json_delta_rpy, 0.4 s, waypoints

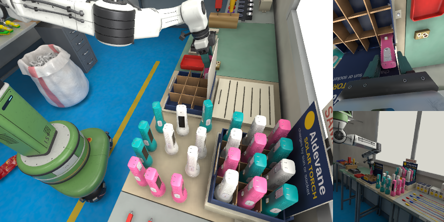R 962 49 123, 29 -11 -95, 37 93 0, 48. Base. Camera 786 -618 630, -5 63 -78, 99 -6 -11

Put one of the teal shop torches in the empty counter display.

{"arm": {"position": {"x": -25.3, "y": -0.5, "z": 59.4}, "rotation": {"roll": -0.1, "pitch": -0.2, "yaw": 0.8}, "grip": 0.54}}
